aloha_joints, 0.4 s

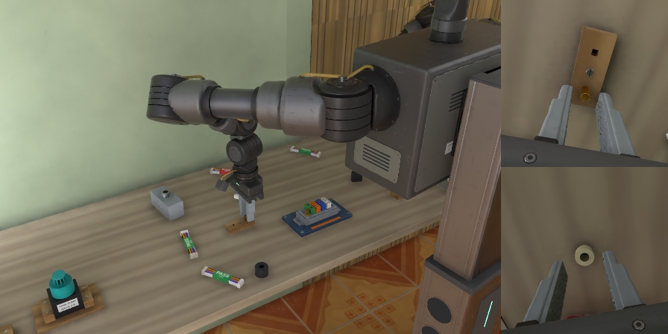R joints 90 37 -124 98 -57 -5 -113, 498 -303 48, 0 0 -100, 99 -11 0, 38. L joints 86 33 -122 114 -60 -16 71, 418 244 38, 0 0 -100, 99 -11 -1, 26. Torso joints 775. Base. Camera -515 884 858, 70 -50 -51, -59 -81 -3
[1.502, 0.577, -2.124, 1.991, -1.044, -0.279, 1.245, 0.23, 1.570, 0.637, -2.157, 1.716, -0.989, -0.082, -1.977, 0.34, 0.775, 0.000, 0.000, 0.000]

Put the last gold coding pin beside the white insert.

[1.488, 0.575, -2.125, 1.975, -1.035, -0.285, 1.232, 0.00, 1.570, 0.637, -2.157, 1.716, -0.989, -0.082, -1.977, 0.34, 0.775, 0.000, 0.000, 0.000]
